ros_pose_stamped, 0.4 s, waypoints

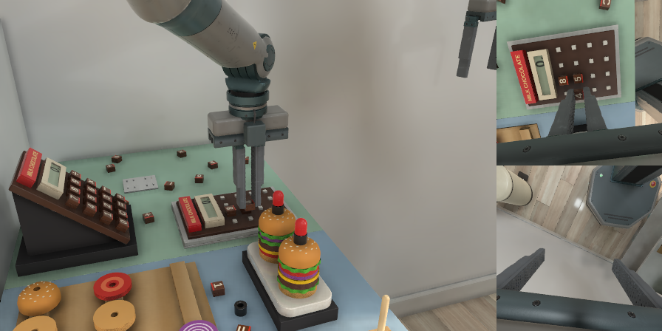R 316 -307 201, 0 0 -100, 0 100 0, 128. L 321 395 57, 0 -1 -100, -30 -95 1, 17. Base. Camera -257 807 460, 74 -52 -43, -58 -81 0
right_pose: {position: {x: 0.3165, y: -0.3065, z: 0.2010}, orientation: {x: 0.000, y: -1.000, z: 0.001, w: 0.001}}
right_gripper: {position: 0.1280}
left_pose: {position: {x: 0.3205, y: 0.3950, z: 0.0574}, orientation: {x: 0.988, y: -0.153, z: 0.001, w: 0.003}}
left_gripper: {position: 0.0167}
base: {forward: 0.0000, left: 0.0000, turn_left: 0.000}

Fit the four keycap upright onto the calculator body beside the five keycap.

right_pose: {position: {x: 0.3171, y: -0.3066, z: 0.2002}, orientation: {x: 0.000, y: -1.000, z: 0.000, w: 0.000}}
left_pose: {position: {x: 0.3155, y: 0.3946, z: 0.0543}, orientation: {x: 0.988, y: -0.157, z: 0.000, w: 0.004}}
left_gripper: {position: 0.0000}
